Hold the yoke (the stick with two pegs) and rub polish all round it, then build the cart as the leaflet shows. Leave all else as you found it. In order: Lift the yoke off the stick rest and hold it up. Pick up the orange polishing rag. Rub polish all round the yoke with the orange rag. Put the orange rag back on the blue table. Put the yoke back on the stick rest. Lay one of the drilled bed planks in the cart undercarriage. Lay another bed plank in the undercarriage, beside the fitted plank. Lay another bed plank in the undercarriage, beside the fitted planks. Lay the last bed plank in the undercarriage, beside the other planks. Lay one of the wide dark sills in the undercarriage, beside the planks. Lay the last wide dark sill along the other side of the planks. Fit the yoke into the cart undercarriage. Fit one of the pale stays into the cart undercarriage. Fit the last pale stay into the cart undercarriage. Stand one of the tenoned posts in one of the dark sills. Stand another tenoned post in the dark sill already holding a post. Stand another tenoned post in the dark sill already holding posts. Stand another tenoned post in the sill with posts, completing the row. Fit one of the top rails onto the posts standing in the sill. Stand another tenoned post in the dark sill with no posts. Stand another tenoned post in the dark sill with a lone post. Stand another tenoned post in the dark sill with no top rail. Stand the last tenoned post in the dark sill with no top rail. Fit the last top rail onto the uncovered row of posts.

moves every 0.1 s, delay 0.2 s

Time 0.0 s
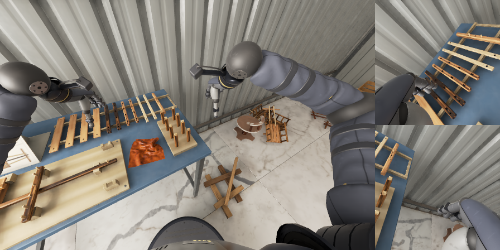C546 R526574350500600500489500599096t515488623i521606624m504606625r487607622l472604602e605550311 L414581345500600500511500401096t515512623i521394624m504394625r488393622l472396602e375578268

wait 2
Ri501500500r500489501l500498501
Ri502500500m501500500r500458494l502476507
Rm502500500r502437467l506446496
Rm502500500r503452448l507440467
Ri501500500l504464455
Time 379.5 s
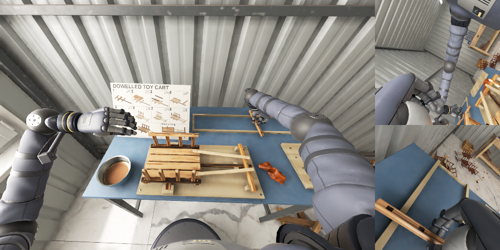C546 R611640392500600500600500496013t515531625i524558626m506559626r490540566l479539560e594570315 L455579320571565529429565528020t515471624i521436626m504436625r488435622l472433610e388608255

R500498500t501514496i499494498m500494498l501500497
R500489499500499500500r500500497
R498479497500498500500i499493498m499494498r500500497l501501498
R489469491500495500500l501500498
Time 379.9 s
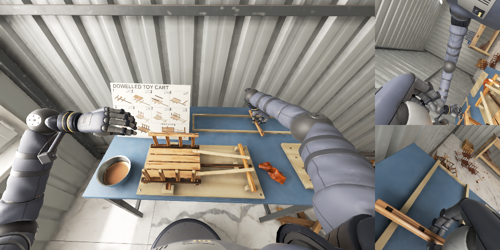C546 R611637391500600500600500497011t515533624i524558626m507559626r490540563l479539557e596569314 L455579320571565529429565528020t515471624i521436626m504436625r488435622l472433610e388608255

R479464485500491500500r500500497l500500498
R471467479500489500500e527479484
R465472474500487501500r500501497l500500498
R462478472499486501500
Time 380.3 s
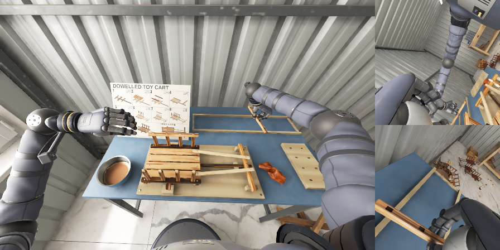C546 R603624386501600501600499508011t515533624i524558626m506559626r490540560l479540554e606562309 L455579320571565529429565528020t515471624i521436626m504436625r488435622l472433610e388608255

R461481471499486500500t502512496r500501498l500501498
R460483471499486500500
R460484471499486501500r499501498
R459486471499485501500
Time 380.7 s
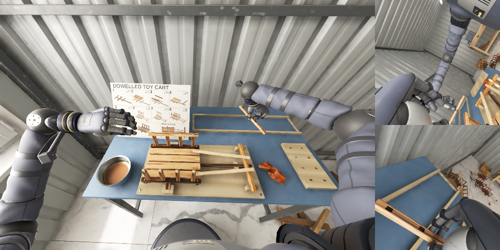C546 R586615373501600500596499529011t515533624i524558626m506559626r490541557l479540552e613558304 L455579320571565529429565528020t515471624i521436626m504436625r488435622l472433610e388608255

R459487470499485500500r500501499l500501499e502493499
R459488470499485500500e497494503
R458488470500485500500e495495505
R458490469499484501500e492495507
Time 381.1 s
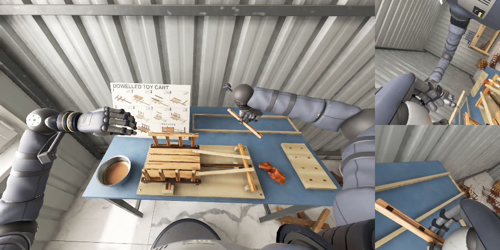C546 R566609359501600500586499552011t515533624i524558626m506559625r490542556l478541551e613556304 L455579320571565529429565528020t515471624i521436626m504436625r488435622l472433610e388608255

R458490470499484501500e489486510 Le500500501
R458490470500484500500e483474513
R458491470500484500500e479467514
R458492470499485500500e475468515
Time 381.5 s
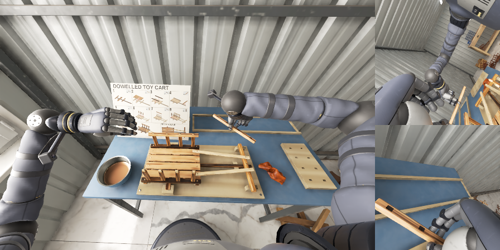C546 R548604345501600501570499571011t515533624i524558626m506559625r490542556l478542551e609549308 L455579320571565529429565528020t515471624i521436626m504436625r488435622l472433610e388608255

R459492469499485500500e473469514
R459493469499485501500e469475514
R459493470499485501500e466480513
R458494470499485500500e461478513
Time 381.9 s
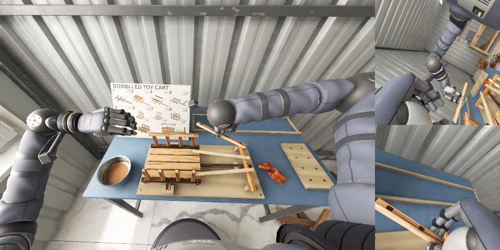C546 R530601332500600500553500585010t515533624i524558626m506559625r490542556l478542551e596537314 L455579320571565529429565528020t515471624i521436626m504436625r488435622l472433610e388608255

R458495469500485500500e458481512
R458495469500485500500e456487511
R459496469499485500500e457495510
R459498470499486501500e454497507
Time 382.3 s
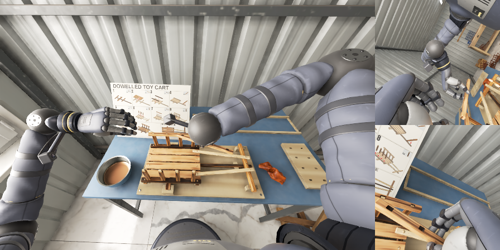C546 R514599320501600501535499594010t515533624i524558626m506559625r490542556l478542551e578529320 L455579320571565529429565528020t515471624i521436626m504436625r488435622l472433610e388608255

R459500470500487501500
R458501470500487500500
R460504471499488500500
R468509476499490501500
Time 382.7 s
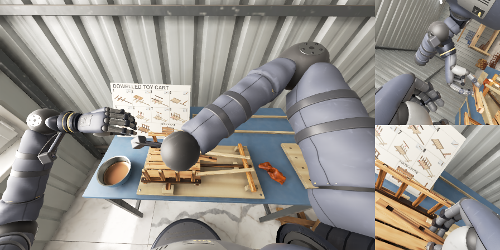C546 R495599307501600501514499599010t515533624i524558626m506559625r490542556l478542551e556528322 L455579320571565529429565528020t515471624i521436626m504436625r488435622l472433610e388608255

R478511483500493501500
R490507492
R498502498500499500500
R500500500
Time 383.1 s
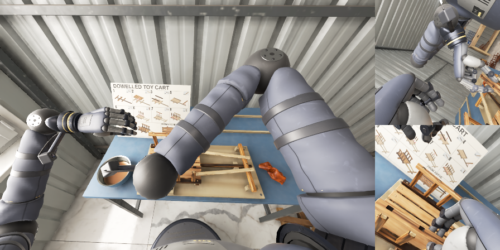C546 R485603300500600500504500600010t515533624i524558626m506559625r490542556l478542551e544531322 L455579320571565529429565528020t515471624i521436626m504436625r488435622l472433610e388608255

hold
R500500500
R501502500501500501500
R502504501502501501500
Ri498492497r499501500
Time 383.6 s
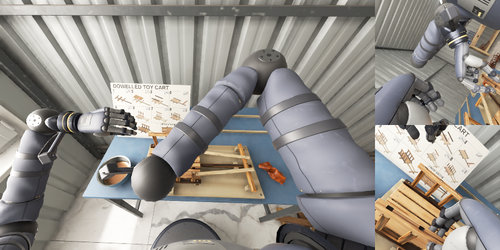C546 R485603300500600501504499600010t515533624i524558626m506559625r490542556l478542551e543531322 L455579320571565529429565528020t515471624i521436626m504436625r488435622l472433610e388608255

R501501500
R500504500
R500507500
R500505500
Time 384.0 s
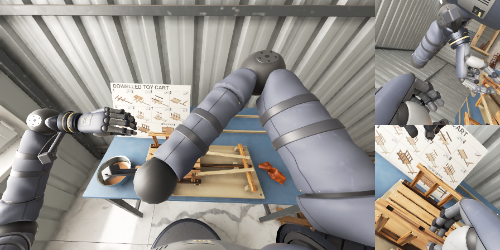C546 R485604300499600502505498600010t515533624i524558626m506559625r490543556l478542551e543532322 L455579320571565529429565528020t515471624i521436626m504436625r488435622l472433610e388608255

hold
hold
R501504499
R501507500e497501499
